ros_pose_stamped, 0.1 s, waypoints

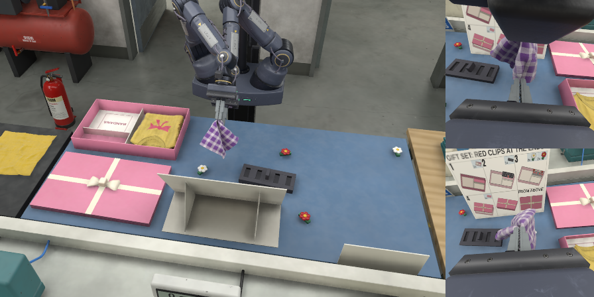R 599 -6 248, 72 0 -69, -1 -100 0, 2. L 530 -5 164, 84 0 -55, 0 -100 0, 2. Base. Camera 1776 214 1213, -72 -12 -69, -17 98 0
right_pose: {position: {x: 0.5986, y: -0.0055, z: 0.2484}, orientation: {x: 0.920, y: -0.004, z: 0.393, w: 0.001}}
right_gripper: {position: 0.0017}
left_pose: {position: {x: 0.5301, y: -0.0054, z: 0.1639}, orientation: {x: -0.880, y: 0.002, z: -0.475, w: 0.001}}
left_gripper: {position: 0.0017}
base: {forward: 0.0000, left: 0.0000, turn_left: 0.000}

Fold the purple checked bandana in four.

right_pose: {position: {x: 0.6004, y: -0.0132, z: 0.2541}, orientation: {x: 0.938, y: -0.063, z: 0.340, w: 0.029}}
right_gripper: {position: 0.0000}
left_pose: {position: {x: 0.5245, y: -0.0028, z: 0.1762}, orientation: {x: -0.903, y: 0.060, z: -0.425, w: -0.030}}
left_gripper: {position: 0.0000}
base: {forward: 0.0000, left: -0.0002, turn_left: 0.000}
